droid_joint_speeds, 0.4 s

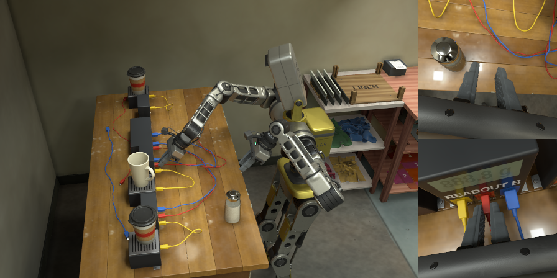R joints 111 -5 -112 58 -98 65 70, 636 48 1145, 66 -2 -75, -3 -100 0, 10. L joints 151 77 -98 122 -71 98 39, 345 298 1302, 57 -10 -82, -17 -99 0, 24. Torso joints 474. Base. Camera 697 1521 2411, -14 -78 -61, -98 18 0

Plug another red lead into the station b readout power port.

[0.00, 0.00, 0.00, 0.00, 0.00, 0.00, 0.00, 0.82, 0.00, 0.00, 0.00, 0.00, 0.00, 0.00, 0.00, 0.78, 0.000, 0.000, 0.000, 0.000]
